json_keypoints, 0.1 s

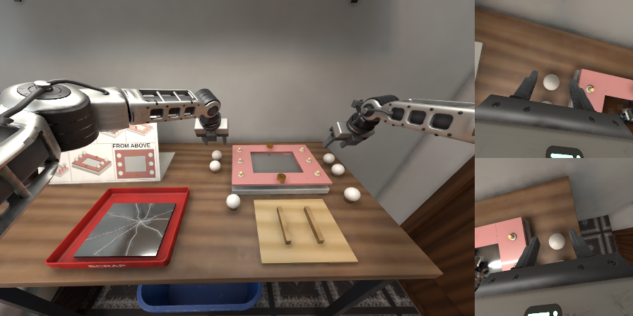R 691 -312 863, 53 6 -85, 12 -99 0, 59. L 666 150 863, 49 6 -87, 12 -99 0, 62. Base. Head 6 36. Camera 127 9 1177, 81 8 -58, 10 -100 0
{"right": {"points": [627.6, -319.0, 965.3, 686.1, -272.5, 863.4, 695.4, -350.7, 863.6]}, "left": {"points": [606.7, 143.4, 967.4, 670.6, 110.0, 863.2, 661.1, 191.0, 863.4]}, "base": [0.0, 0.0, 0.000], "head": [0.100, 0.620]}

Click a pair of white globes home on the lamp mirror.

{"right": {"points": [627.5, -317.9, 937.1, 685.8, -272.4, 835.1, 695.0, -348.5, 835.2]}, "left": {"points": [607.9, 141.3, 939.1, 671.8, 109.4, 834.8, 662.1, 188.2, 835.0]}}
